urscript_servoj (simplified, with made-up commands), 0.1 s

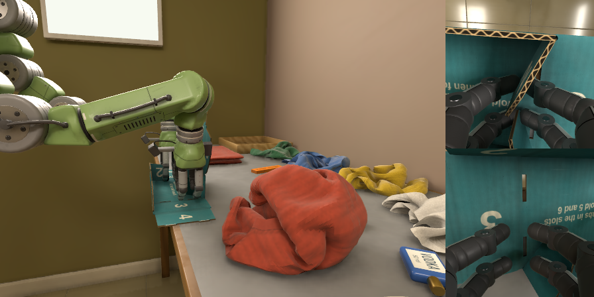R joints 0 10 22 75 153 133 47, 532 -110 34, 1 37 -93, 1 93 37, 16, tips 18 -16 146, 18 15 146, -18 18 147, -18 -16 147. L joints -9 3 35 66 57 -133 -29, 512 98 17, -4 -13 -99, -3 99 -13, 0, tips 18 7 145, 18 -7 145, -18 -6 146, -18 6 145. Torso joints 768. Base. Camera 427 -741 241, 30 94 -16, 95 -30 0
right: servoj([0.0084, 0.1702, 0.3859, 1.3066, 2.6721, 2.3245, 0.8213])
right: rq_move(224)
right: set_thumb([0.018, -0.016, 0.146])
right: set_index([0.018, 0.015, 0.146])
right: set_middle([-0.018, 0.018, 0.147])
right: set_ring([-0.018, -0.016, 0.147])
left: servoj([-0.1516, 0.0590, 0.6055, 1.1531, 0.9893, -2.3164, -0.5077])
left: rq_move(255)
left: set_thumb([0.018, 0.007, 0.145])
left: set_index([0.018, -0.007, 0.145])
left: set_middle([-0.018, -0.006, 0.146])
left: set_ring([-0.018, 0.006, 0.145])
set_torso([0.768])
set_base([0.000, 0.000, 0.0000])

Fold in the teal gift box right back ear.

right: servoj([0.0826, 0.1318, 0.4402, 1.3071, 2.5548, 2.4154, 0.6796])
right: rq_move(223)
right: set_thumb([0.018, -0.016, 0.147])
right: set_index([0.018, 0.016, 0.146])
right: set_middle([-0.018, 0.017, 0.147])
right: set_ring([-0.018, -0.016, 0.146])
left: servoj([-0.0712, 0.1016, 0.5823, 1.0605, 1.1324, -2.3163, -0.5501])
left: rq_move(254)
left: set_thumb([0.018, -0.013, 0.134])
left: set_index([0.018, 0.023, 0.127])
left: set_middle([-0.018, 0.027, 0.126])
left: set_ring([-0.018, -0.024, 0.127])
set_torso([0.767])
set_base([0.000, 0.000, -0.0001])
